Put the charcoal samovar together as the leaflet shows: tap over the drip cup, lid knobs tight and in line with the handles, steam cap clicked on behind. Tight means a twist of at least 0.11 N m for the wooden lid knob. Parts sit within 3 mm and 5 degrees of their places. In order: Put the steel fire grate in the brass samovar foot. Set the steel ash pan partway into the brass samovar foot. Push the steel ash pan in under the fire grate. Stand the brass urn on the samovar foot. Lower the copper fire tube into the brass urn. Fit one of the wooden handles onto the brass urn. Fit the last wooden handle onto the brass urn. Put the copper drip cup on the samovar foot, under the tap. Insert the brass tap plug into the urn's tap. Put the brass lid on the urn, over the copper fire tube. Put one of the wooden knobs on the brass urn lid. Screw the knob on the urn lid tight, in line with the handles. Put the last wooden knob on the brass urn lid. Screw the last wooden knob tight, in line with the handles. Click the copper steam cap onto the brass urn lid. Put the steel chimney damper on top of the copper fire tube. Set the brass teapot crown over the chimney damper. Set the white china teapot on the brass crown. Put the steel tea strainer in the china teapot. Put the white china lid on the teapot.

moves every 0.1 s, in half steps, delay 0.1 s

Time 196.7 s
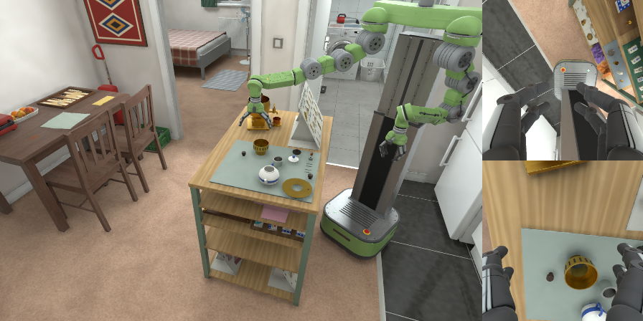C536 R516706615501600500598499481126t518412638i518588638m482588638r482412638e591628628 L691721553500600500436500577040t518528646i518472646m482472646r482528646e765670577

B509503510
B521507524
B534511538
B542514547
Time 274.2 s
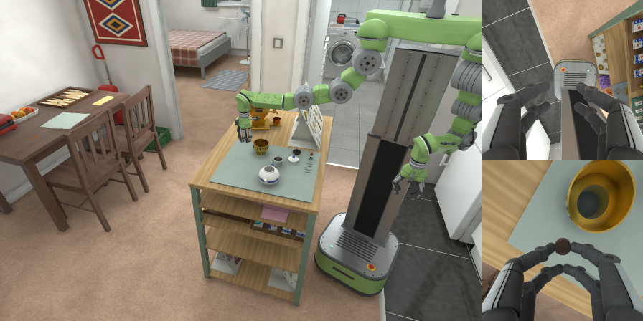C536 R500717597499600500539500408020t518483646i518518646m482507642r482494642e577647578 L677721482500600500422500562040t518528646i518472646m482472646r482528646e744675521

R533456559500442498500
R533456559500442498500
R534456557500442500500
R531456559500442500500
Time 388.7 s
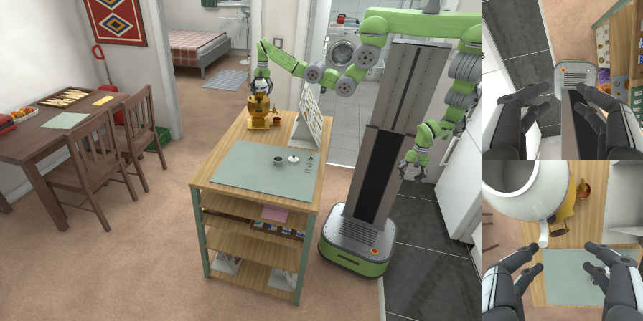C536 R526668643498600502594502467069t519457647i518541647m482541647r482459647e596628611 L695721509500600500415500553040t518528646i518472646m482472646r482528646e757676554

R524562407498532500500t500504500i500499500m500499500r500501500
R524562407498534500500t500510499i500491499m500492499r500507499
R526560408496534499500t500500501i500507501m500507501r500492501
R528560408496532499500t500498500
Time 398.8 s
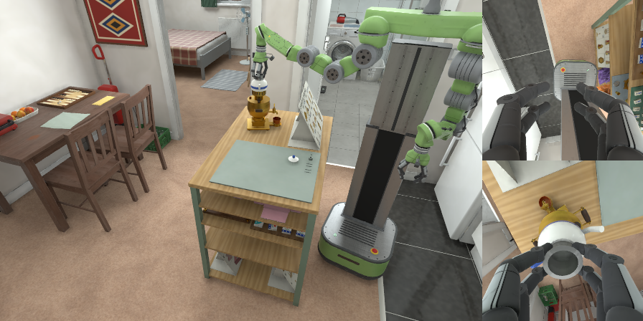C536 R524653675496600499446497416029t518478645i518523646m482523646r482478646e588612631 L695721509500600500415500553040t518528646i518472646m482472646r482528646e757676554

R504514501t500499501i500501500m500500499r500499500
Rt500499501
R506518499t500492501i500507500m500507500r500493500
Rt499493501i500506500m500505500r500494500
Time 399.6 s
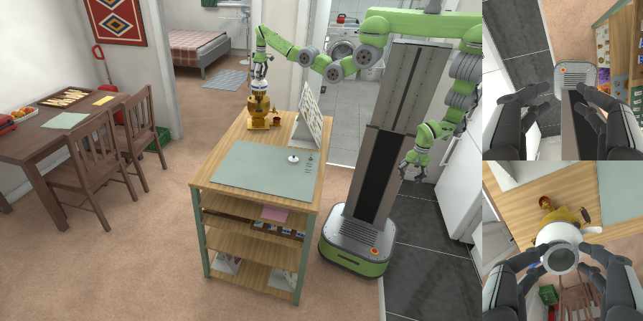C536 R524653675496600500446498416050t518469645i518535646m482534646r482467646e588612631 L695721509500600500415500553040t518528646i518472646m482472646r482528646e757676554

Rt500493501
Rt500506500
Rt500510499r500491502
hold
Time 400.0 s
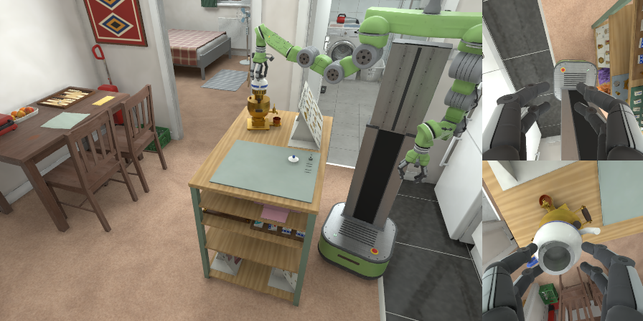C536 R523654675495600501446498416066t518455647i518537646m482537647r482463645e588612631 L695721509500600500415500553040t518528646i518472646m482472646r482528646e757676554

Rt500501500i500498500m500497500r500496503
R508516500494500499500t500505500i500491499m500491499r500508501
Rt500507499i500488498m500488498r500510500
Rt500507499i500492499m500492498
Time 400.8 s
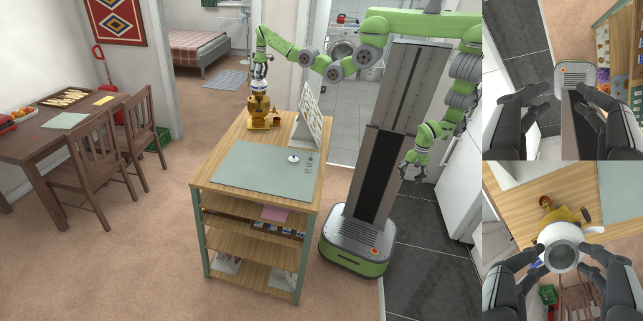C536 R524654675495600500446497416057t518464646i518536647m482536647r482470644e588612631 L695721509500600500415500553040t518528646i518472646m482472646r482528646e757676554

Rr500485504
Ri500498500m500499500r500486503
Rr500486503
hold
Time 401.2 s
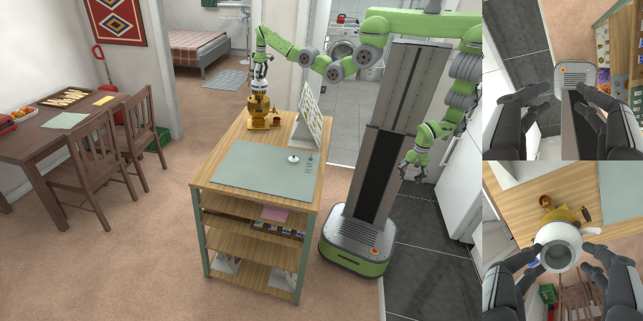C536 R523654675495600500446498416061t518462646i518538647m482537646r482465646e588612631 L695721509500600500415500553040t518528646i518472646m482472646r482528646e757676554

Rt501502500
R508516500r500486502
R506500501t500501500r500501499
R506488499r500509498
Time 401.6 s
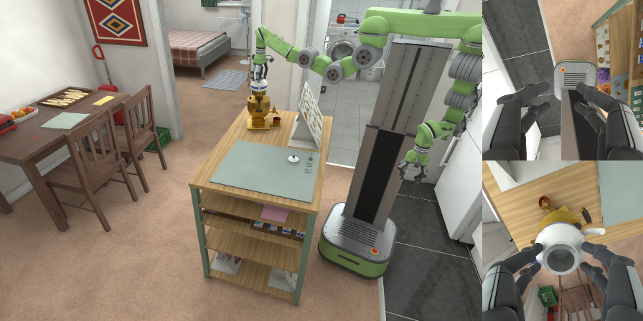C536 R523656675496600499446497416058t519463646i518537647m482537647r482452648e588613631 L695721510500600500415500553040t518528646i518472646m482472646r482528646e757677554

R509486496r500509499
R509488496r500506499
Rt500497500i500503500m500503500r500500499
R506498499r500498500
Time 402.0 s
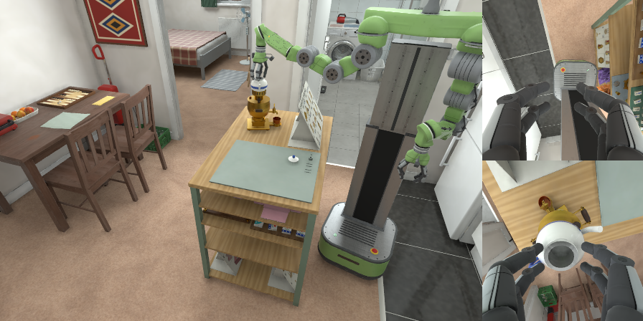C536 R523654675496600499446496416058t518463646i518537647m482537647r482462647e588612631 L695721509500600500415500553040t518528646i518472646m482472646r482528646e757676555

Rr500498500
hold
Rt500497500i500503500m500503500r500497500
Ri500503500m500503500
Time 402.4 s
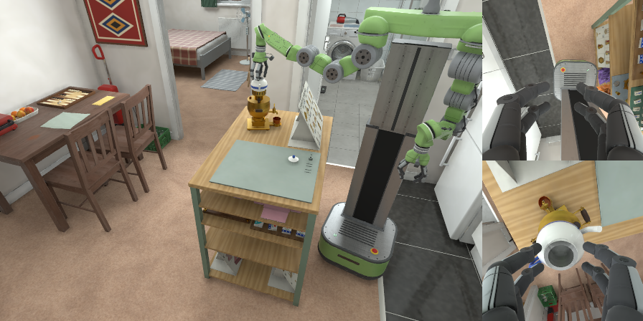C536 R523654675496600498446496416064t518460646i518540647m482540647r482460647e588611632 L695721509500600500415500553040t518528646i518472646m482472646r482528646e757676555

Ri500503500m500503500
Rt500499500
Rr500499500
hold
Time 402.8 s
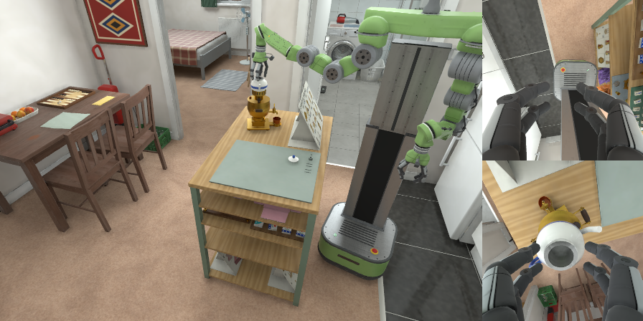C536 R523654675496600498446496416070t518458646i518543647m482543647r482457647e588611632 L695721509500600500415500553040t518528646i518472646m482472646r482528646e757676555

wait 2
R509500498500500498500
R509502498
R506502499501500496500
R506504499501500496500t500503500i500497500m500497500r500503500
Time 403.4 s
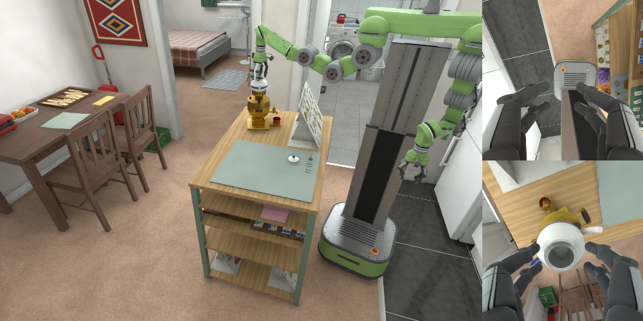C536 R524654675497600499446497416070t518458646i518543647m482543647r482457647e588611631 L695721509500600500415500553040t518528646i518472646m482472646r482528646e757676555

R506504499503500497500t500509500i500492500m500492500r500508500
R508504500503500497500t500512500i500488500m500488500r500512500
Rt500501500i500498500m500498500r500502500
Rt500505499i500492499m500492499r500508499
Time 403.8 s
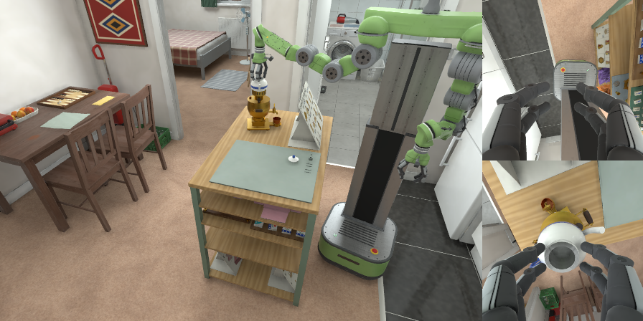C536 R524655675500600500446500416052t518467646i518534647m482534647r482466647e587610631 L695721509500600500415500553040t518528646i518472646m482472646r482528646e757676555

Rt500504500i500496500m500496500r500504500
Rt500503500i500496500m500496500r500504500
Rt500505500i500493499m500492499r500508499
Rt500504499
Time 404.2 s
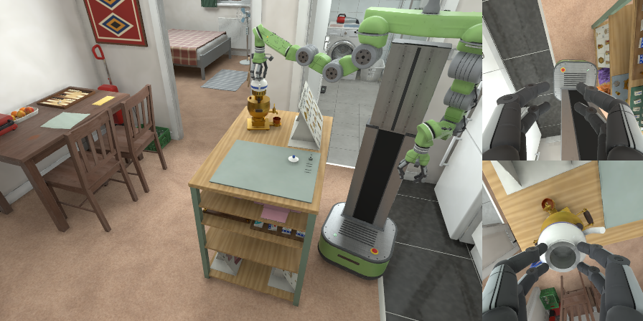C536 R524655675500600500446500416045t518470646i518530647m482531647r482469647e587610631 L695721509500600500415500553040t518528646i518472646m482472646r482528646e757676555

Rt500501499i500498499m500496499r500504499
Rt500495500i500505500m500503500r500497500
Rt500492501i500509501m500507501r500492501
Rt500493501i500509501m500508501r500492501
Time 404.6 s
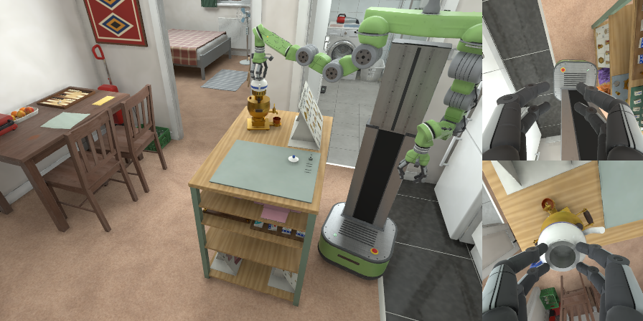C536 R524655675500600500446500416049t518467646i518532646m482532647r482468646e586610631 L695721509500600500415500553040t518528646i518472646m482472646r482528646e757676555

Rm500505500r500494500
Rr500498500
Ri500501500
hold
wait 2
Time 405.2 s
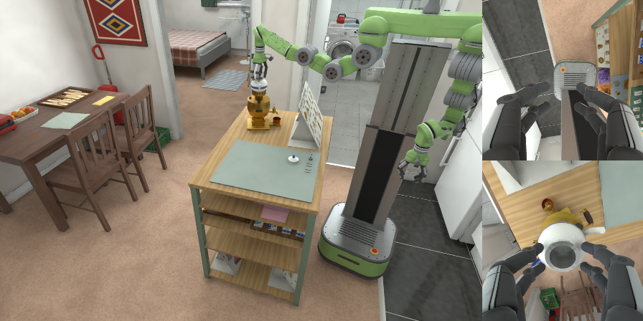C536 R524655675500600500446500416058t518463647i518537647m482537647r482463647e587610631 L695721509500600500415500553040t518528646i518472646m482472646r482528646e757676555

hold
R507482498
R509466496500498500500t500503500i500497500m500497500r500503500
R514468485501492502500t500508500i500491500m500492500r500509500
R522482470503486503500t500512500i500488500m500488500r500512500
R528496453505478503500t500511500i500488500m500488500r500512500
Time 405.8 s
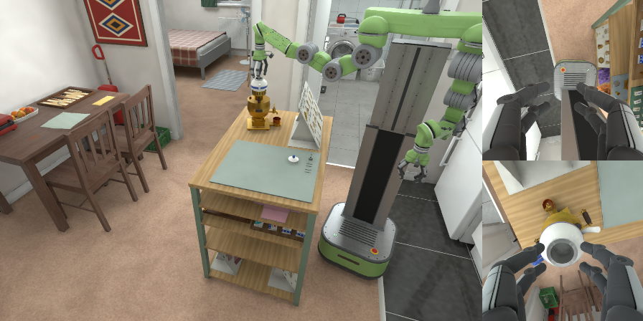C536 R524650674500600501448500415051t518467647i518534647m482534647r482466647e587607630 L695721509500600500415500553040t518528646i518472646m482472646r482528646e757676555

R532504442505472503500t500504499i500495499m500495499r500506499
R536516435503466505500t500502500i500498500m500499500r500502500
R536524435501464504500t500502500i500498500m500498500r500502500
R534534436501464504500t500505499i500492498m500493498r500507498
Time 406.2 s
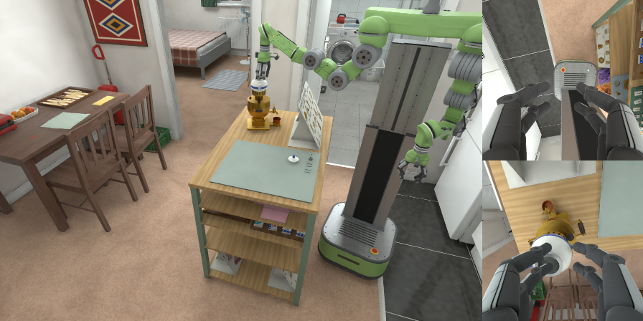C536 R529650664495600504465502407032t518476646i518524646m482525646r482476647e595614621 L695721509500600500415500553040t518528646i518472646m482472646r482528646e757676555

R533542440501462502500t500501500i500499500m500499500r500501500
R530548441500460502500i500501500m500500501r500500501
R528552443497462503500i500502501r500498501
R526554444497462503500
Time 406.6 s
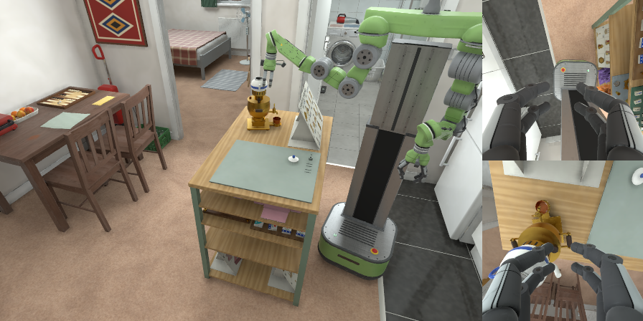C536 R535658651491600504490503401027t518479646i518521646m482522646r482479647e605623612 L695721509500600500415500553040t518528646i518472646m482472646r482528646e757676554

R524552444497462503500e519556474
R524548444497460503500e518558478 Le489514485
R524546442495462503500e518556478 Le491508486
R527542441495462505500e520546476
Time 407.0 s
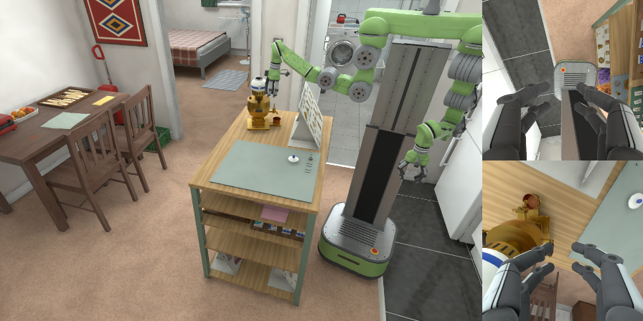C536 R539669639487599500518502402028t518478646i518522647m482522647r482478647e612635606 L695721509500600500415500553040t518528646i518472646m482472646r482528646e757678554

R529544441495462505500e524544475 Le491506487
R529542441495460503500e522544476 Le491504487
R529540439495462503500e522538478
R529542439495462503500e524534479
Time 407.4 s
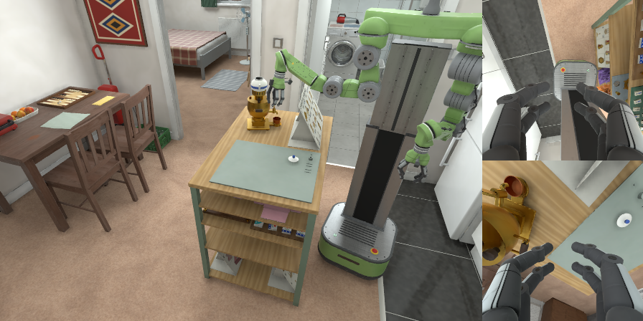C536 R544678625485599493547501412028t518478646i518522647m482522647r482478647e621646599 L695720509500600500415500553040t518528646i518472646m482472646r482528646e757677554

R527542441495462505500 Le493502488
R527542441495462505500
R527542441495462505500
R527544441495462503500
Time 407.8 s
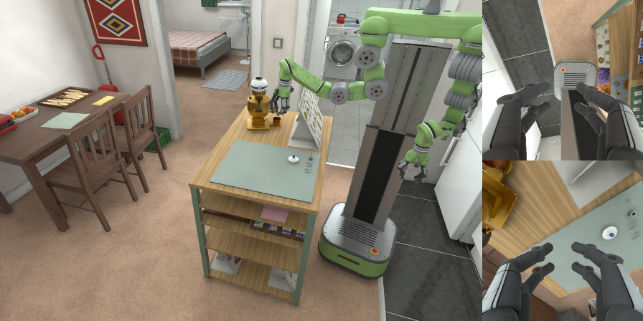C536 R548686614485598487567500425028t518478646i518522647m482522647r482478647e627650595 L695720509500600500415500553040t518528646i518472646m482472646r482528646e757677554

R527542441495462503500
R527542441493462502500
R527544441493462502500
R526544443493462502500
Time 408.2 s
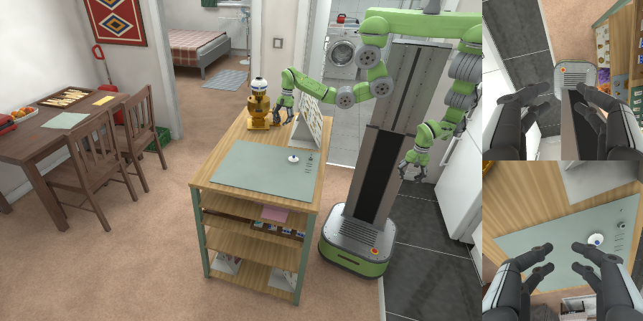C536 R554696599488597479586499449028t518478646i518522647m482522647r482478647e635655590 L695721509500600500415500553040t518528646i518472646m482472646r482528646e757677554

R526542443491462502500
R528542445491462504500
R530544445491462502500
R530544445491462502500
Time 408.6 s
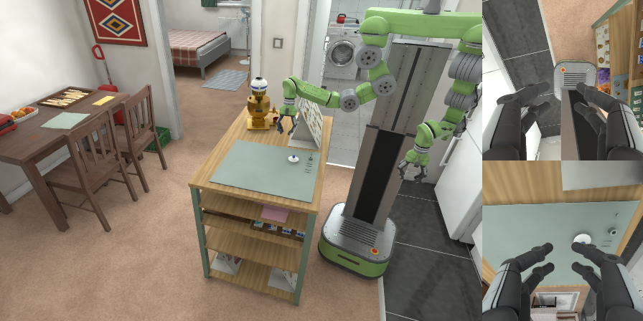C536 R558704589493596472596499471028t518478646i518522647m482522647r482478647e638657589 L695721509500600500415500553040t518528646i518472646m482472646r482528646e757677554

R529542447491462502500
R531544448491464502500
R531542446494464501500
R529538449494468501500
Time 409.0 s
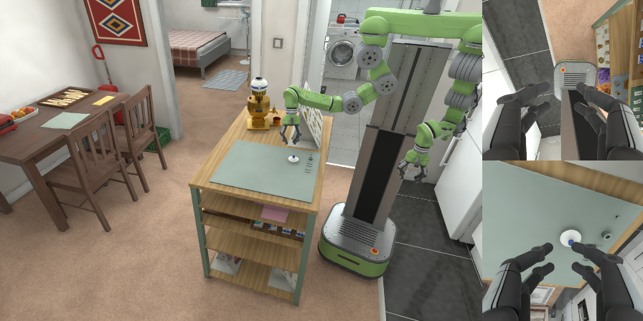C536 R564714576501594465600499501028t518478646i518522647m482522647r482478647e642660587 L695721509500600500415500553040t518528646i518472646m482472646r482528646e757677554

R525532457496472501500
R521524466496480501500
R516516477498486501500
R511508488
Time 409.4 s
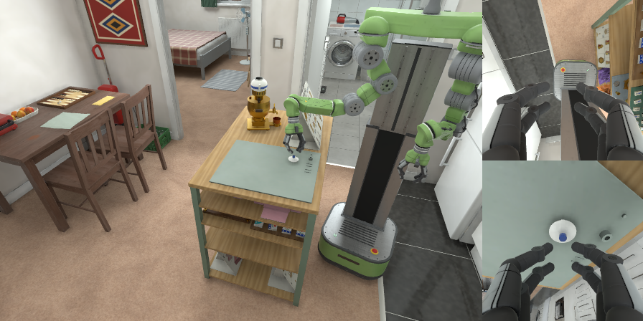C536 R568720567508593464598499519028t518478646i518522647m482522647r482478647e643662587 L695721509500600500415500553040t518528646i518472646m482472646r482528646e757677554

hold
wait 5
R502498500
hold
hold
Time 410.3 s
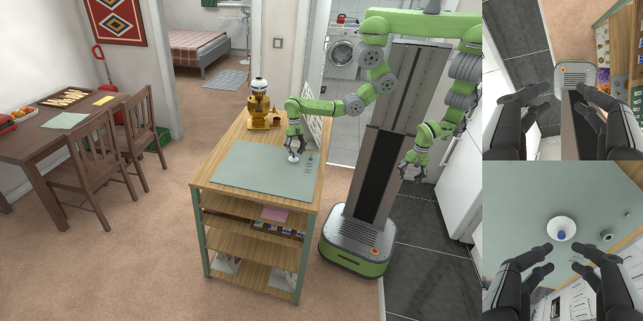C536 R569721566508593463598500521028t518478646i518522647m482522647r482478647e643662587 L695721509500600500415500553040t518528646i518472646m482472646r482528646e757677554

R501500502
hold
R504502501
R504518501
R504534501t500502500i500497500m500496500r500503500
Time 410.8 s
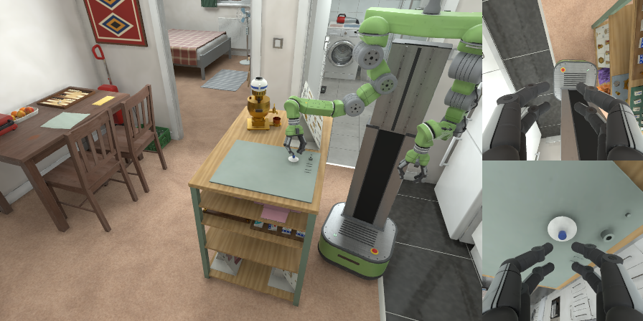C536 R568721566508593463598500521028t518478646i518522647m482522647r482478647e643662587 L695721509500600500415500553040t518528646i518472646m482472646r482528646e757677554

R501536502t500505500i500495500m500494500r500505500
R501530502i500495500m500494500r500505500
R501516502t500505500i500495500m500494500r500505500
R504506501t500505500i500495500m500494500r500505500
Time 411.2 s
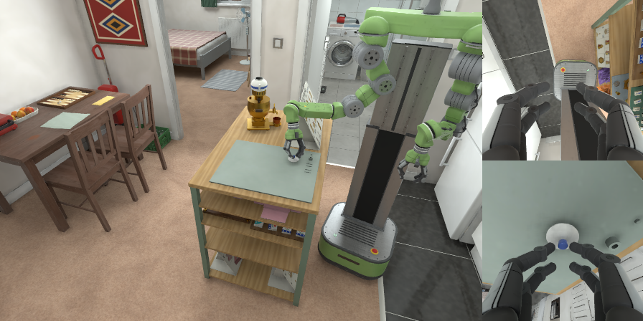C536 R568728566508593463598500521019t518483646i518517647m482517647r482483647e642664587 L695721509500600500415500553040t518528646i518472646m482472646r482528646e757677554

Rt500505500i500495500m500494500r500505500
Rt500505500i500498500m500494500r500506500
Rt500499500i500500499m500494500r500506500
Rm500494500r500506500
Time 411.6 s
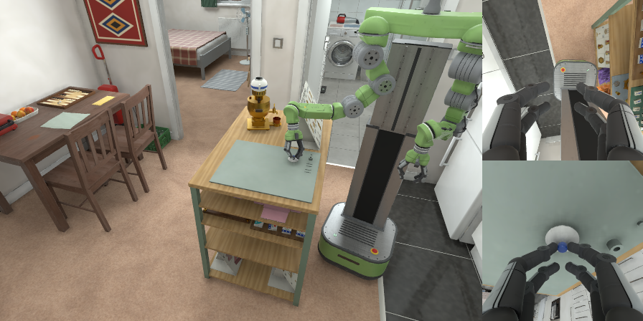C536 R568728566508593463598500521013t518486647i518515647m482510647r482489647e642664587 L695721509500600500415500553040t518528646i518472646m482472646r482528646e757677554

Rm500495499r500506499
Rt500505499i500495499m500495498r500504498
Rt500511496i500487495m500489493r500511494
Rt500515494i500480492m500482490r500517491
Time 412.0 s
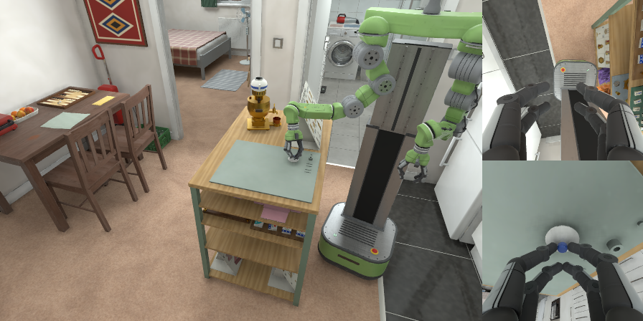C536 R568728566508593463598500521014t518486647i518515646m482506647r482493647e642665587 L695721509500600500415500553040t518528646i518472646m482472646r482528646e757677554

Ri500480491m500482490r500518491
Ri500480491
R503496503t500514494r500517491
R500478508500502500500
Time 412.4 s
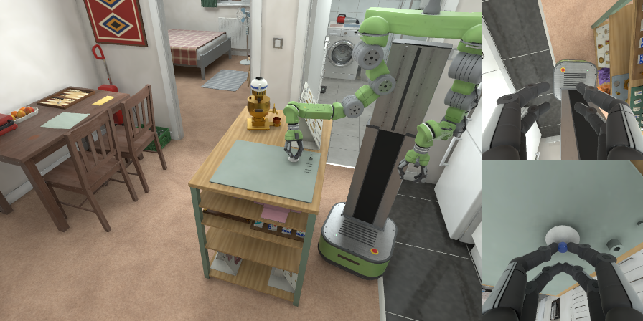C536 R568728566508593463598500521010t518488646i518513646m482505646r482494646e642664587 L695721509500600500415500553040t518528646i518472646m482472646r482528646e757677554

R494456515500508500500
R486440534500518498500
R478432550500528498500
R473434561500536498500
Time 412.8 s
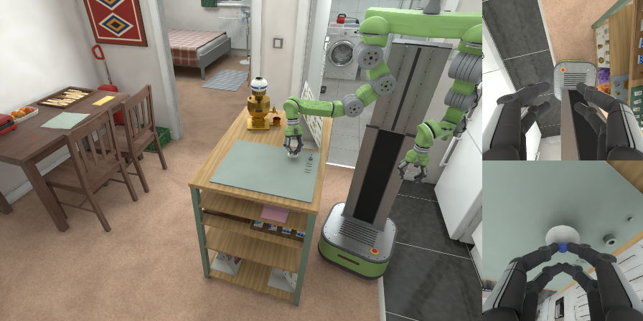C536 R566721570506593463599500515010t518488646i518514646m482505646r482494646e642663587 L695721509500600500415500553040t518528646i518472646m482472646r482528646e757677554

R471440561500538498500
R471444559500538498500
R473446559500538498500
R475446562500538498500
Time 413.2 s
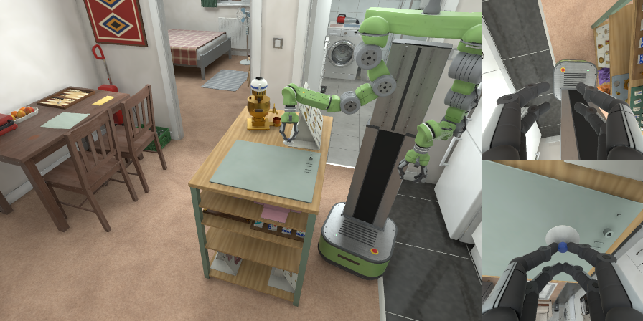C536 R559707583496593463599498485010t518488646i518514646m482505646r482494646e637659589 L695721509500600500415500553040t518528646i518472646m482472646r482528646e757677554

R477448562502538499500
R479448561502538499500
R481448561502540499500
R481448561500540500500
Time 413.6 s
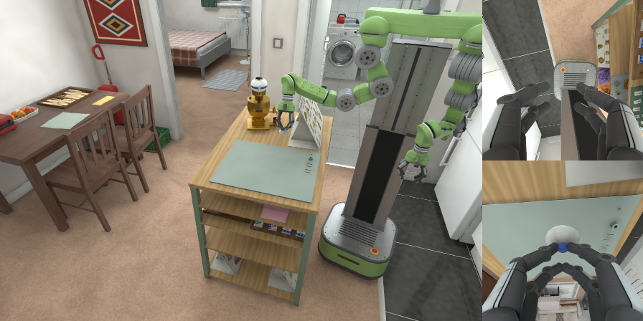C536 R553696596487593466591497459010t518488646i518514646m482505646r482494646e633656592 L695721509500600500415500553040t518528646i518472646m482472646r482528646e757677554

R481450561500538500500
R483450562502538500500
R484450560502540500500
R484448560502540500500
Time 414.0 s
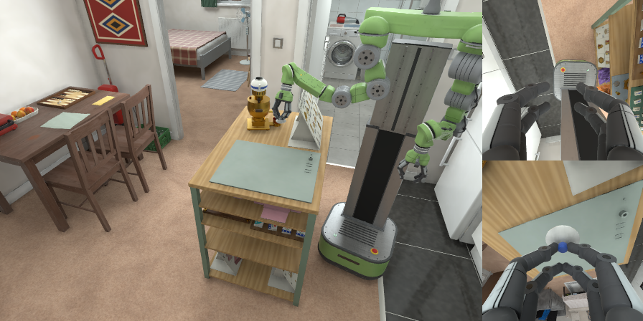C536 R549687607479593470578497438010t518488646i518514646m482505646r482494646e630654595 L695721509500600500415500553040t518528646i518472646m482472646r482528646e757677554

R483448562500538500500
R483448562502538500500e465480525
R483450562502540500500e467480525
R484448560502540500500e465480527
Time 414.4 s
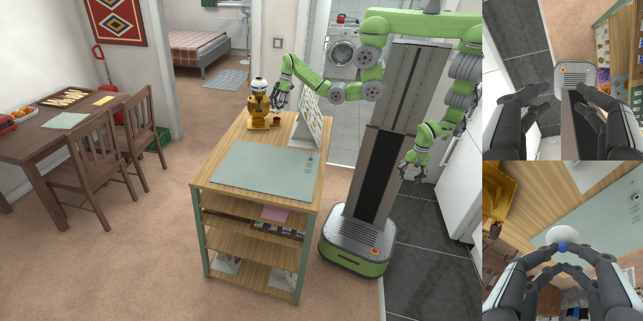C536 R544677620472593477558498419010t518488646i518514646m482505646r482494646e625650600 L695721509500600500415500553040t518528646i518472646m482472646r482528646e757677554

R484450560500538500500e462480528
R484448560501538502500e462480528
R483450562502540500500e460478528
R483450562502540500500e458476529
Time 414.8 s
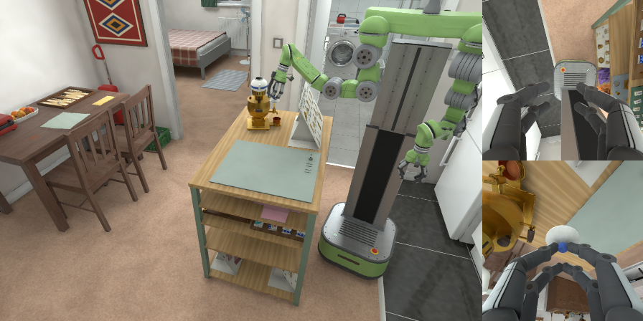C536 R539665634466593488530498405010t518488646i518514646m482505646r482494646e618644606 L695721509500600500415500553040t518528646i518472646m482472646r482528646e757676554

R481450561502540500500e458474531
R481450561502540500500
R481450561501540502500
R481452561501538502500
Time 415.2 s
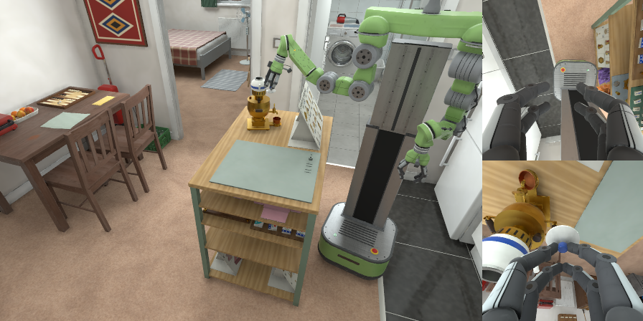C536 R535656646465593497505499400010t518488646i518514646m482505646r482494646e612640611 L695721509500600500415500553040t518528646i518472646m482472646r482528646e757676554

R479452563502538500500
R474456564502540500500
R472462565501540502500
R472470567501538502500
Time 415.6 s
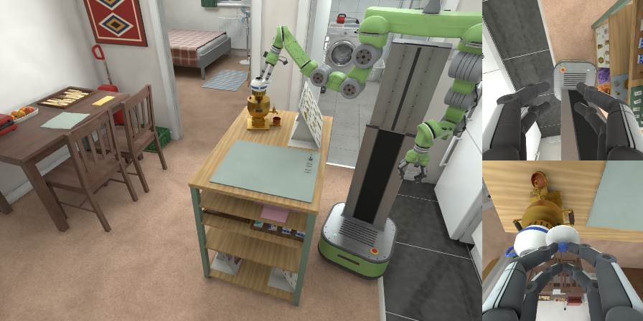C536 R530647659465593507477499403010t518488646i518514646m482505646r482494646e604632618 L695721509500600500415500553040t518528646i518472646m482472646r482528646e757676555

R471478569503536503500
R475490562503532503500
R480500549501526502500
R488510532501516502500
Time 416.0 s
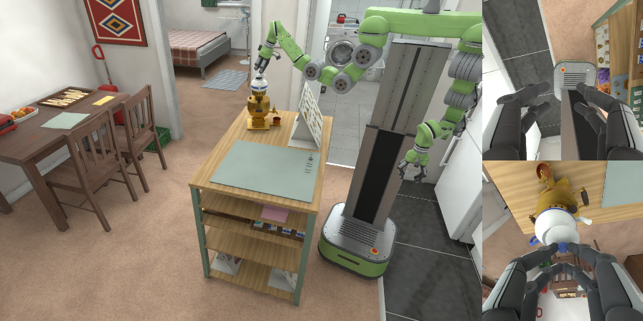C536 R523642673468593517453500412010t518488646i518514646m482505646r482494646e596627625 L695721509500600500415500553040t518528646i518472646m482472646r482528646e757676555

R496518518502510500500
R503516505502504500500
hold
hold
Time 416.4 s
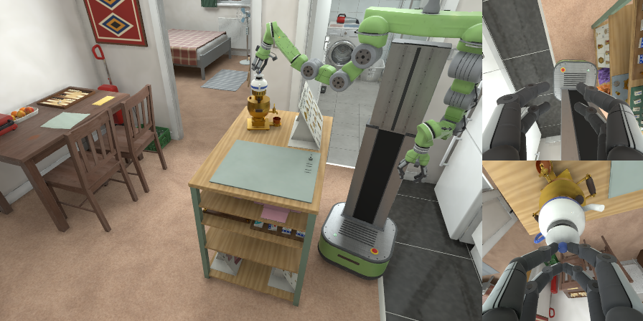C536 R520645678469593520446500416010t518488646i518514646m482505646r482494646e594628626 L695721509500600500415500553040t518528646i518472646m482472646r482528646e757676555

hold
R504500501
hold
hold
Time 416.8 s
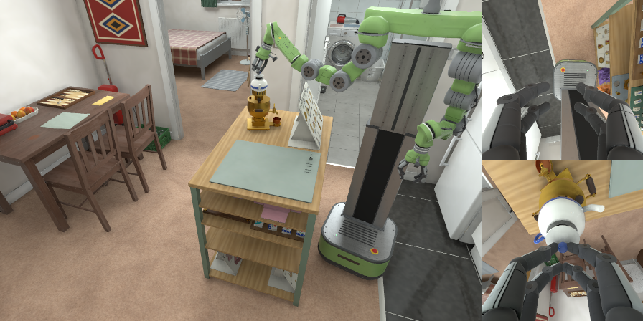C536 R520645678469593520446500416010t518488646i518514646m482505646r482494646e594628626 L695721509500600500415500553040t518528646i518472646m482472646r482528646e757676555

hold
R506498499
hold
R508498500
R508498500
hold
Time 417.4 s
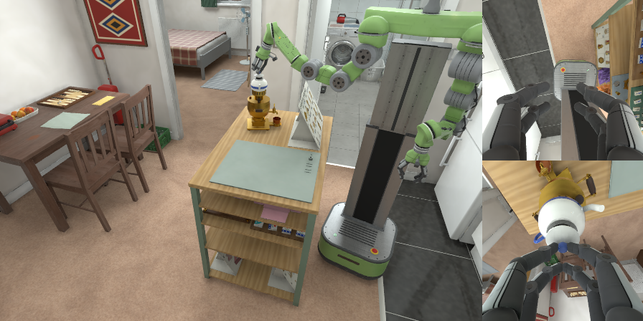C536 R520645678469593520446500416010t518488646i518514646m482505646r482494646e594628626 L695721509500600500415500553040t518528646i518472646m482472646r482528646e757676555

hold
hold
R507504498
R507508498
R506512499
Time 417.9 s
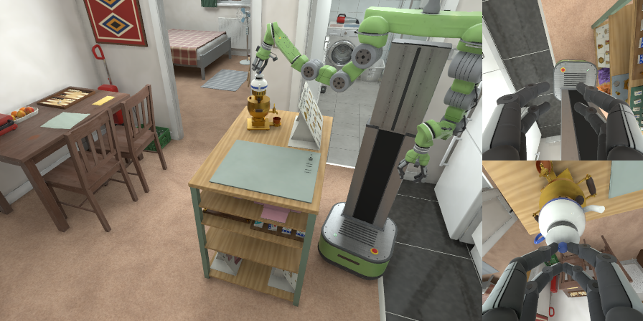C536 R521645677469593520446500416010t518488646i518514646m482505646r482494646e595628626 L695721509500600500415500553040t518528646i518472646m482472646r482528646e757676555

R506514499
R506516501
R504516501
hold
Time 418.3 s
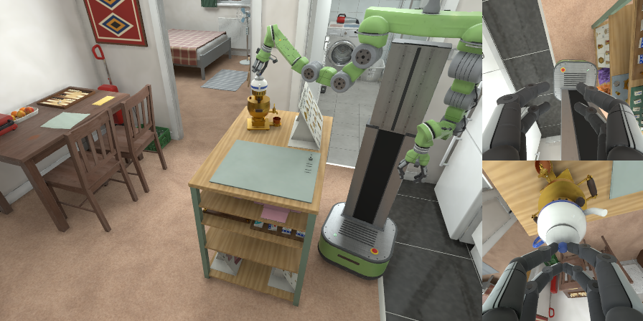C536 R521649678469593520446500416010t518488646i518514646m482505646r482494646e595631626 L695721509500600500415500553040t518528646i518472646m482472646r482528646e757676555

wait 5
Rt500510496i500485494m500486494r500513494
Rt500503499i500495498m500495498r500505498
Rt500499500i500501500m500501500r500499500
Rt500499500i500501500r500499500
Rt500498500i500502500m500502500r500498500
Rt500498500i500502500r500498500
Rt500495500i500506500m500507500r500493500
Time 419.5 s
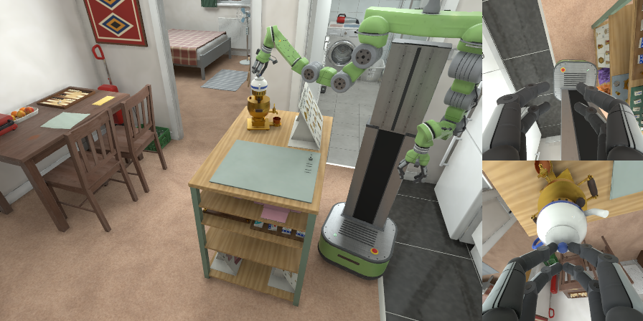C536 R521649677469593520446500416016t518485647i518516646m482507646r482491646e595631626 L695721509500600500415500553040t518528646i518472646m482472646r482528646e757676555

R506500499t500493500i500507500m500513500r500489500
Rt500496499i500504500r500490500
Ri500501500
R504496501i500499500
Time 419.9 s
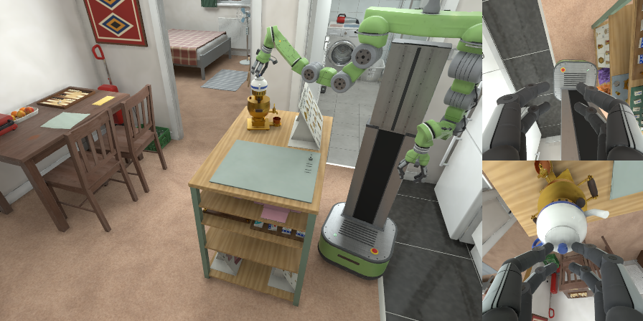C536 R521650677469593520446500416027t518479646i518522646m482519646r482482646e595631626 L695721509500600500415500553040t518528646i518472646m482472646r482528646e757676555

R504482501r500498500
R505466497t500496500i500503500m500504500r500495500
R507456479t500491500i500509500m500510500r500490500
R508454459t500486500i500514500m500515500r500486500
